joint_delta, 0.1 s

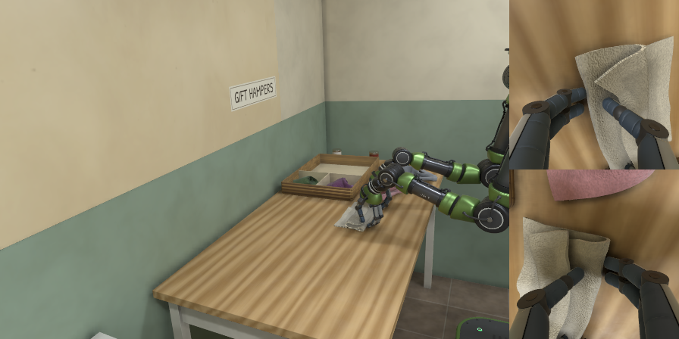R joints -13 6 102 6 -61 172, 579 -95 800, 12 5 -99, -93 -34 -13, 26, tips 0 -22 145, 12 21 147, -12 21 147. L joints -15 6 102 6 -60 171, 578 80 800, 14 -5 -99, 92 -38 15, 22, tips 0 20 146, 12 -18 147, -12 -20 146. Torso joints 568. Base. Camera 225 1556 1500, 47 -83 -29, -88 -47 -8

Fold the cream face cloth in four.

R501491508506512492491t500505500i500495500m500495500 L502489508510515490491t500495500i500506500m500505501 B500500500
